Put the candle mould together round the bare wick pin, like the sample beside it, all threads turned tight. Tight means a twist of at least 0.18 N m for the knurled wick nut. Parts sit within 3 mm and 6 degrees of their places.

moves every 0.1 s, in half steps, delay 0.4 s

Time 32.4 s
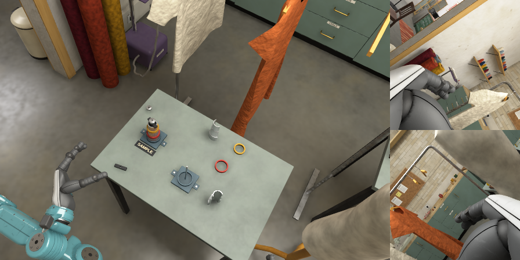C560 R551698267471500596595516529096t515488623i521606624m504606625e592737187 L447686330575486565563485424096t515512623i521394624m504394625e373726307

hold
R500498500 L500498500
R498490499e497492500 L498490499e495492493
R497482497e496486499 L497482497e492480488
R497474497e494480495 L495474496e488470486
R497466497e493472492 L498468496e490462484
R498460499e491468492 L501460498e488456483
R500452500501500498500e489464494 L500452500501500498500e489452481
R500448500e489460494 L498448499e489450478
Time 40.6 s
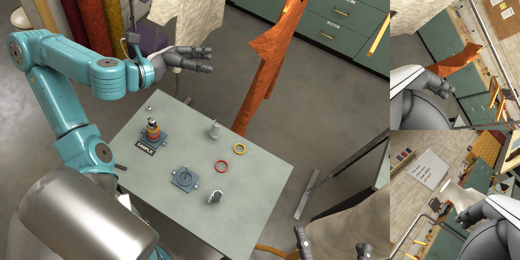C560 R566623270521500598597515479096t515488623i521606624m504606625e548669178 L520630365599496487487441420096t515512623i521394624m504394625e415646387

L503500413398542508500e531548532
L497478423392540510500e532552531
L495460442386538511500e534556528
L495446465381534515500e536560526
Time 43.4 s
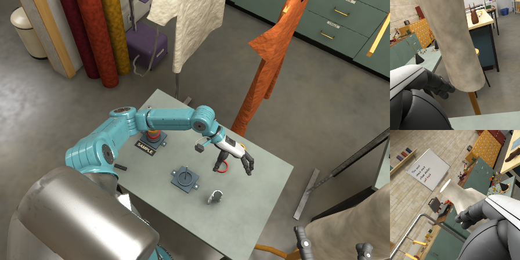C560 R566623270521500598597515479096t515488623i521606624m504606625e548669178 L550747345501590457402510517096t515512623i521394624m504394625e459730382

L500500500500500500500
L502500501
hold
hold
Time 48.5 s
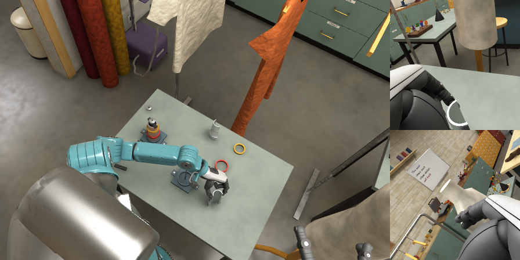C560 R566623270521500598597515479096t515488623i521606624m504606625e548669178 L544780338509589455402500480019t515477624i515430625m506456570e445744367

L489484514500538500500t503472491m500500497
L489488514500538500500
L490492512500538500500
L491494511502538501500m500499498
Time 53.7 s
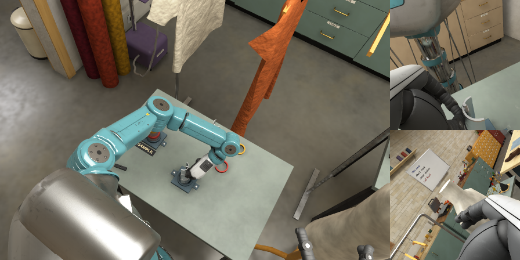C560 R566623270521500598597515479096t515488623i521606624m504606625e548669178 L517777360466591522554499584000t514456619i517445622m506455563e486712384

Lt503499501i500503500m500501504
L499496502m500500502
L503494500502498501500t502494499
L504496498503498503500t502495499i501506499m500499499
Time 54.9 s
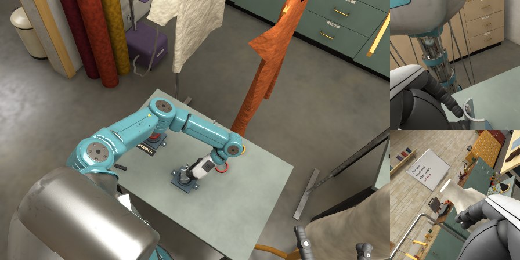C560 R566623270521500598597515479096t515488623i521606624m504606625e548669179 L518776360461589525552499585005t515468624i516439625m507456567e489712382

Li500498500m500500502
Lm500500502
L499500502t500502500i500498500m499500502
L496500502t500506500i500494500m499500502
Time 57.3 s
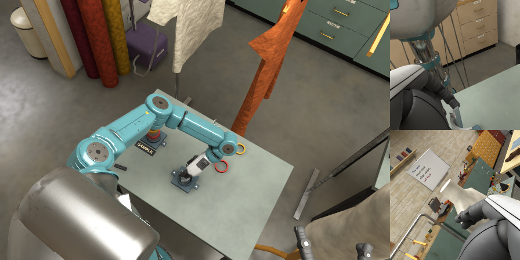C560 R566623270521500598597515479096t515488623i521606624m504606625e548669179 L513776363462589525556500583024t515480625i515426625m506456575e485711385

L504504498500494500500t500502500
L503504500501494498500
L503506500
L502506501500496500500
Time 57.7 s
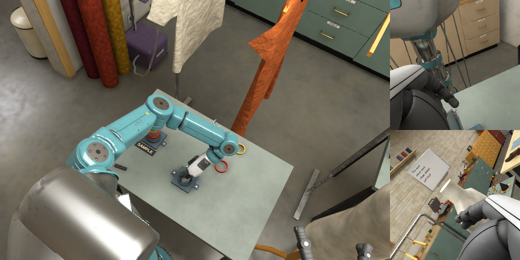C560 R566623270521500598597515479096t515488623i521606624m504606625e548669179 L514777362462589524554500584032t515486624i515421625m506456575e486711385

L500506500500494500500
L501506498500494500500
L501508498500494500500
L501508498
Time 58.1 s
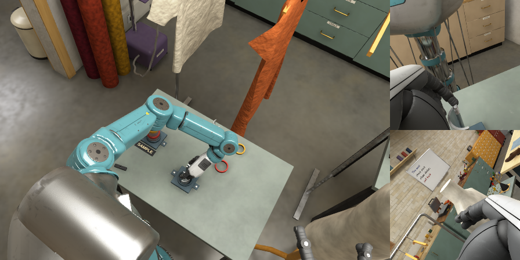C560 R566623270521500598597515479096t515488623i521606624m504606625e548669179 L515778362461589523551500586032t515486625i515421625m506456575e486712385

L500506500500498500500
hold
hold
hold
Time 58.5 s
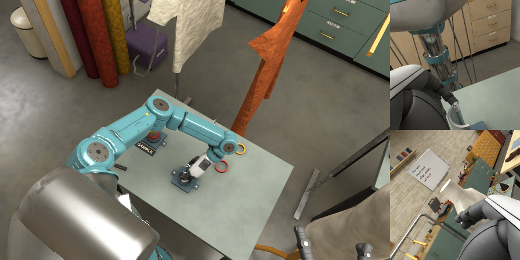C560 R566623270521500598597515479096t515488623i521606624m504606625e548669179 L515780362460589522548500588032t515486625i515421625m506456575e485713384

Lt500494500i500506500
Lt500488500i500511500
Lt500497500i500502500
Lt501488498i501511498m500500498
Lt501480495i502519495m500500497
Lt502471491i503527491
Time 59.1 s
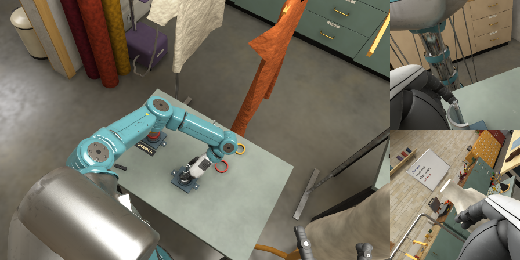C560 R566623270521500598597515479096t515488623i521606624m504606625e548669179 L515780362460589522547500588029t515484625i515423626m506456575e485713384

L500498500t502473492m500500497
L500496500498502499500t503472491i504527491m500500497
Lm500500497
L501496498500504497500m500500497
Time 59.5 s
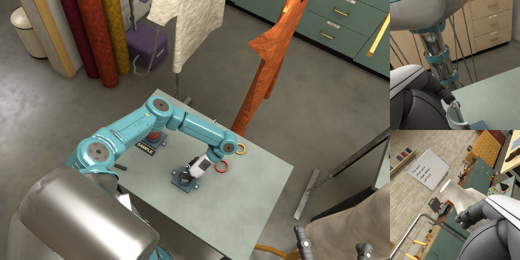C560 R566623270521500598597515479096t515488623i521606624m504606625e548669179 L515780362460589522547500588020t515477624i515429625m506456572e485713384

L501496498498504496500m500500497
hold
L501498498498504499500m500500497
L501498498498504499500
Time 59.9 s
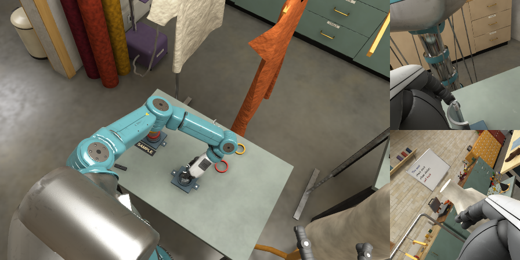C560 R566623270521500598597515479096t515488623i521606624m504606625e548669179 L515779362461590522548500588019t515477624i516429625m506456569e485712385

L501498498498504496500m500500497
L501498498498504496500
L503500500
L503500500498504499500m500499499
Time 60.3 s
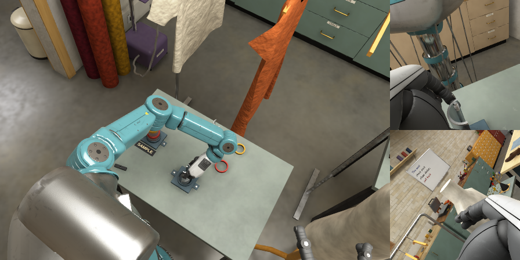C560 R566623270521500598597515479096t515488623i521606624m504606625e548669179 L515779361464591522551500586019t515477624i516429625m506456566e485712385

L503502500
L501506498
L501506498498500499500
hold
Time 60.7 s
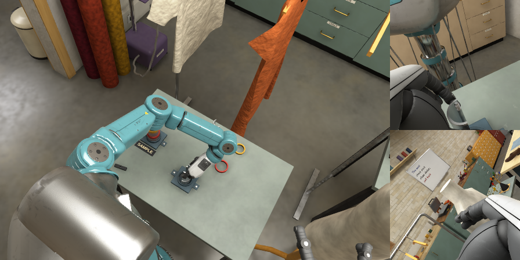C560 R566623270521500598597515479096t515488623i521606624m504606625e548669179 L516779361466592522553500585019t515477624i517429625m506456563e485712385

hold
hold
Lt502486497i501514497
L500500500t500501500i500501500
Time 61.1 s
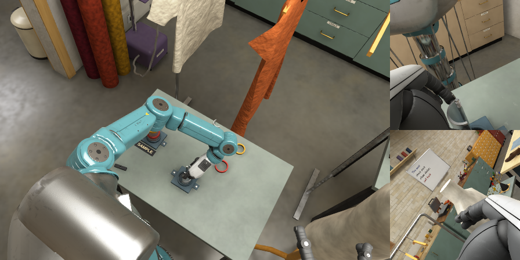C560 R566623270521500598597515479096t515488623i521606624m504606625e548669179 L516780361467592521554500584019t515477624i517429625m506455563e485713385

Li500499500
L502496501t500501500i500499500
L502476501500502500500t500501500i500498500
L501454508502506501500t500502500i500498500
L494450533503518503500t500510500i500491500m500501504e500468516
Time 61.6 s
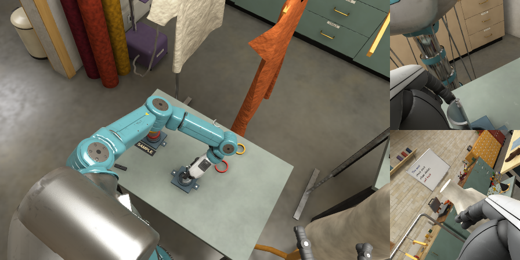C560 R566623270521500598597515479096t515488623i521606624m504606625e548669179 L516780361467592521554500584022t516478624i516428625m506455563e485713385

L484456562503530505500t500514500i500485500m500501506e502454520
L481470572505536507500t500513500i499488500e503452518
L482482567505538507500i499494500m500500506e507456513
L482490560507538508500m500500506e505460509
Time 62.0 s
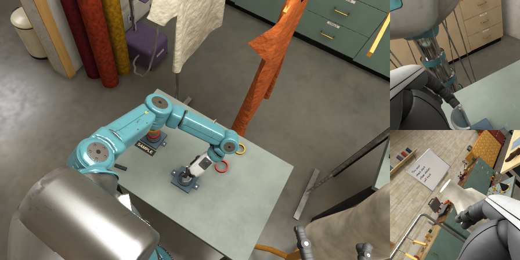C560 R566623270521500598597515479096t515488623i521606624m504606625e548669179 L517773363468592523557500582025t515480624i516425625m506455563e485708387

L481494556508538506500e504464508
L482496552507538503500e504466508
L483498550507538503500m500500501e501464508
L484498549507538503500e499470507
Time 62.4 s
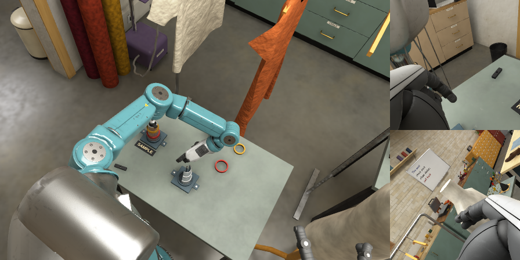C560 R566623270521500598597515479096t515488623i521606624m504606625e548669179 L513768378472590534577500564044t515494624i515412625m506456570e486699390

L485500547507536503500e494480508
L485500544507536503500
L485500544509538502500
L487500546510538500500
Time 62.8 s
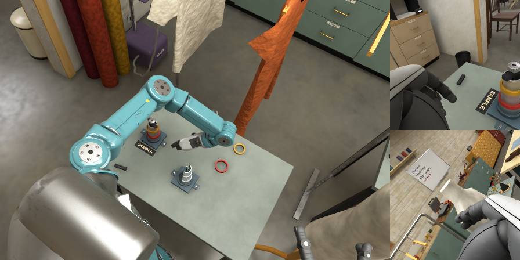C560 R566623270521500598597515479096t515488623i521606624m504606625e548669179 L509767390480587546592500540045t515494624i515412625m506456574e486691392

L487500546510538500500
L491498544507538501500
L492500545508538499500
L497500546508536499500
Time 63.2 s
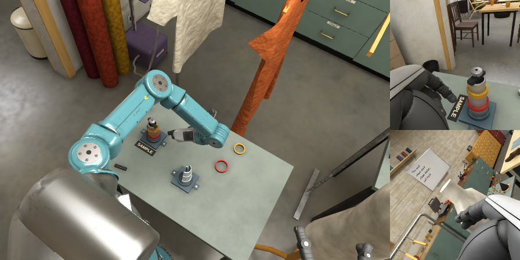C560 R566623270521500598597515479096t515488623i521606624m504606625e548669179 L507767400493583555599500512045t515494624i515412625m506456574e481689395

L499498546508536499500
L508498545510538498500
L517500542508538496500
L528500533508538496500
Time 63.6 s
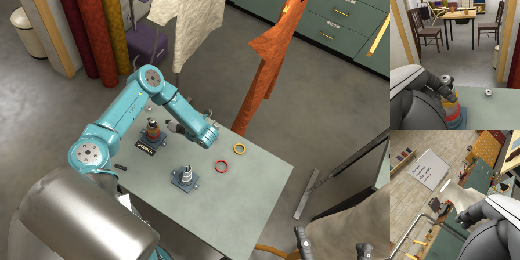C560 R566623270521500598597515479096t515488623i521606624m504606625e548669179 L506767410510580560599500484045t515494624i515412625m506456574e475687398

L537498522508538496500
L545498508507538495500
L548500498507538495500
L552500490507538495500e494510501
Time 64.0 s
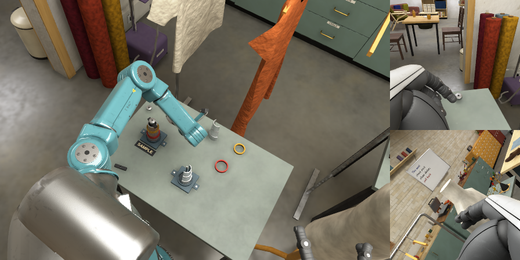C560 R566623270521500598597515479096t515488623i521606624m504606625e548669179 L509766420528576559590500457045t515494624i515412625m506456574e470686400

L552500486507538495500
L555500485506538492500
L562502483505538491500
L568508483503536493500
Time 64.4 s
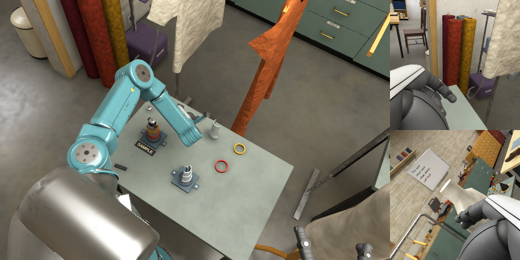C560 R566623270521500598597515479096t515488623i521606624m504606625e548669179 L520766420547572552574500433045t515494624i515412625m506456574e469687400

L571516485502534494500
L552528493504526495500
L528536500503516497500
L510526503
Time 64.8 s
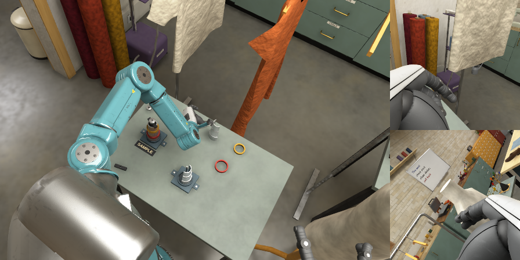C560 R566623270521500598597515479096t515488623i521606624m504606625e548669179 L533766416563567539553500415045t515494624i515412625m506456574e471688399

hold
L500500500
hold
L502502501t500497500i500502500
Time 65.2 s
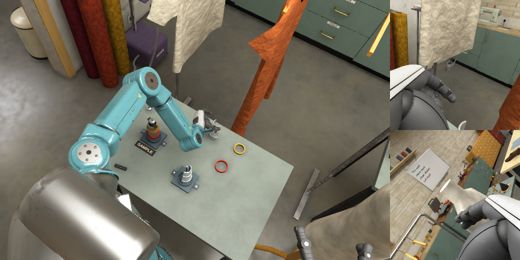C560 R566623270521500598597515479096t515488623i521606624m504606625e548669179 L543772414571565529538500408045t515494624i515412625m506456574e476692397

L505512504t500495500i500505500
L507526503
L510532503t500496500i500505500
L511534506t500498500i500502500
L511532506t500489499i500511499m500500498
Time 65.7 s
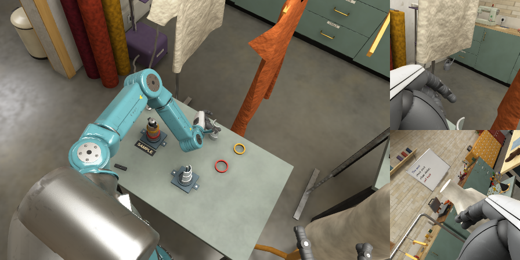C560 R566623270521500598597515479096t515488623i521606624m504606625e548669179 L544773415571564529538500408044t515493624i515413625m506456574e476692396

L507528503t500501500i500501500m500500501
L504516501t501490499i501511499m500500499
Lt500503500i500496500m500500501
L500500500
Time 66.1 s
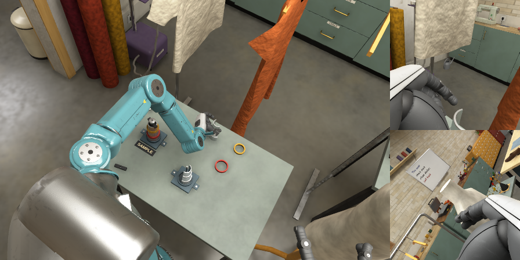C560 R566623270521500598597515479096t515488623i521606624m504606625e548669179 L546780416571564529538500408036t515489624i515418625m506456574e480697394

hold
Lt500497500i500503500
Lt500490500i500511500
Lt500488500i500512500
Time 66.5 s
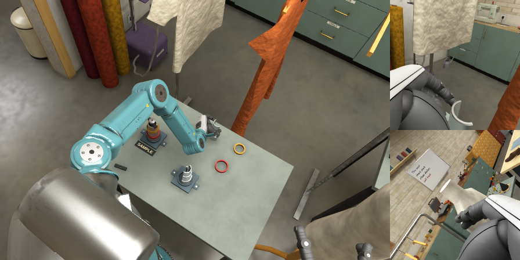C560 R566623270521500598597515479096t515488623i521606624m504606625e548669179 L547783416571564529538500408028t516483624i516424625m506456574e481698393

Lt500496500i500502500
Lt500489498i501510498m500500498
Lt502479494i503520494m500500497
L500498500t502473492i503526491m500500497
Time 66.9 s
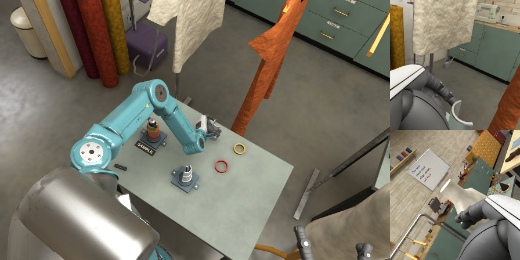C560 R566623270521500598597515479096t515488623i521606624m504606625e548669179 L547783416571564529538500408024t515481624i515427625m506456574e481698393

L500482500t502475493i503525492m500500497
L496466499500502500500t502473492i503527491m500500497
L476460491500508500500m500500497
L451464484500514500500m500500497
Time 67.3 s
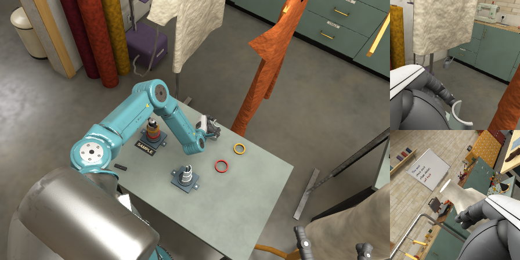C560 R566623270521500598597515479096t515488623i521606624m504606625e548669179 L547783416571564529538500408020t515477624i516429625m506456572e481698393

L429474476500524500500m500500497e410480533
L417486469499532502500e388490528
L415494465499534502500m500500497e383496519
L426494464500536500500e393494509
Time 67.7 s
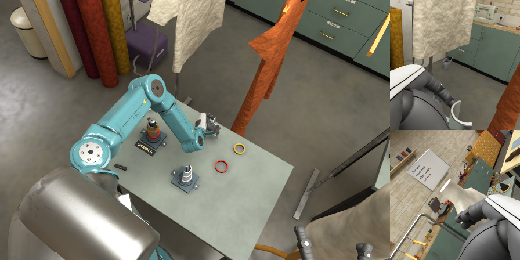C560 R566623270521500598597515479096t515488623i521606624m504606625e548669179 L543776415572565527535500406019t515477624i514429625m506456568e474693397

L437496457500536500500e406492502
L444498452499536502500m500499498e421490496
L452498448500536503500
L458498443500536503500
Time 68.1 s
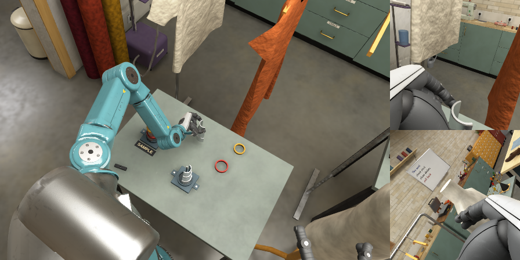C560 R566623270521500598597515479096t515488623i521606624m504606625e548669179 L526773408575566510513500401019t515477624i514429625m506456565e450691402

L466498437500536500500
L470498432500536500500
L474498428499534502500
L478498426500532503500
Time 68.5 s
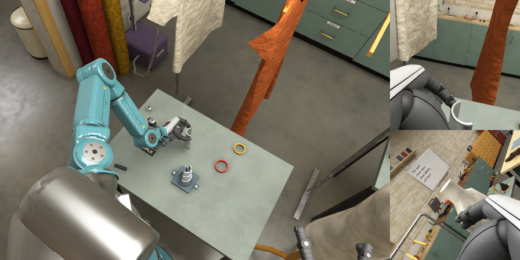C560 R566623270521500598597515479096t515488623i521606624m504606625e548669179 L514773396574567490486500401020t515477624i514429625m506455563e436688401

L482500429502528501500
L490502436500522500500
L504504450497514500500
L518506468500508500500e535512508
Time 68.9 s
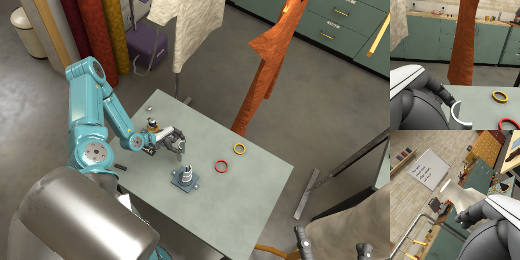C560 R566623270521500598597515479096t515488623i521606624m504606625e548669179 L508772381568567471461500408020t515477624i514429625m506455563e431686401

L522508479500506500500e545508508
L524508483500504500500
L518508487
L511504493
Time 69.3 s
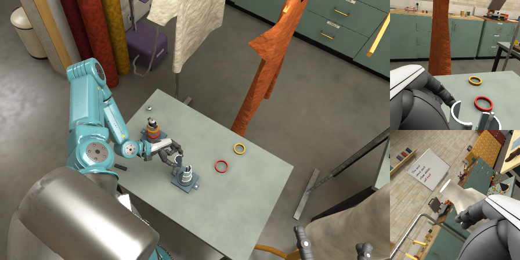C560 R566623270521500598597515479096t515488623i521606624m504606625e548669179 L506773368563568462449500414020t515477624i514429625m506455563e436689401

hold
hold
hold
L501502498
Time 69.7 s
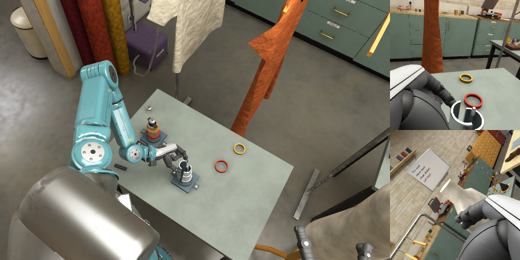C560 R566623270521500598597515479096t515488623i521606624m504606625e548669179 L511775364562568461446500416020t515477624i514429625m506455563e443691402

L505504497
L508506496498502499500
L507508498e504510498
L503510500e501510498
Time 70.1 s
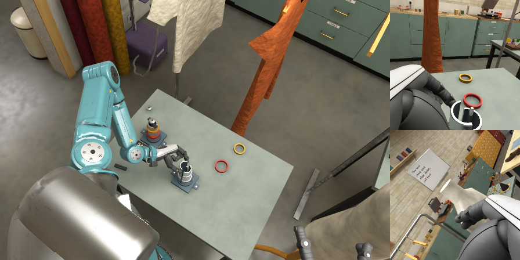C560 R566623270521500598597515479096t515488623i521606624m504606625e548669179 L511775364562568461447500415020t515477624i514429625m506455563e444691402

L500510500e501508498
L500508500502500501500e501506498
L500508500e504508498
L501508498e501508498
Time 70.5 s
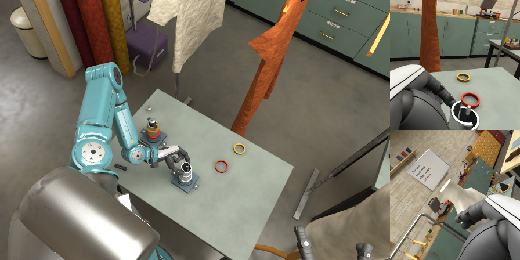C560 R566624270521500598597515479096t515488623i521606624m504606625e548669179 L512776364562567460446500416020t515477624i514429625m506455563e445693402

L503508500e501508498
L500506500500500503500e501504498
L500504500e500500500
Le498502499
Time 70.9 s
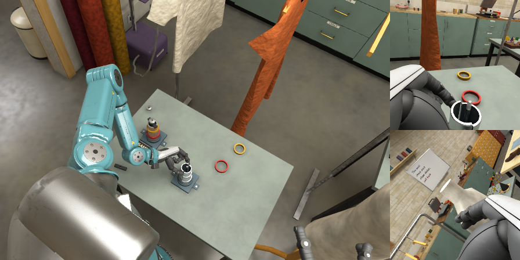C560 R566624270521500598597515479096t515488623i521606624m504606625e548669179 L512779364562568460446500416020t515477624i514429625m506455563e446694401

hold
hold
Lt502479494i504520495
L500500500t500493499i501507499
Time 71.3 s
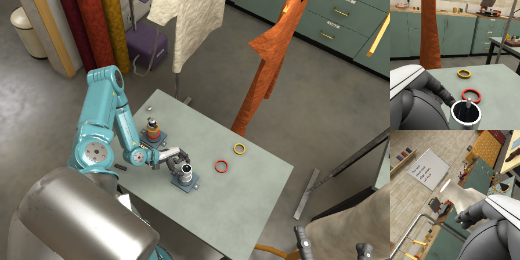C560 R566623270521500598597515479096t515488623i521606624m504606625e548669179 L513780364561568460446500416020t515477624i514429625m506455563e446695401

Lt500501500i500499500
L500498500t500502500i499499500
L499490502497500495500t500502500i500499500
L497476503493500487500t500502500i500498500
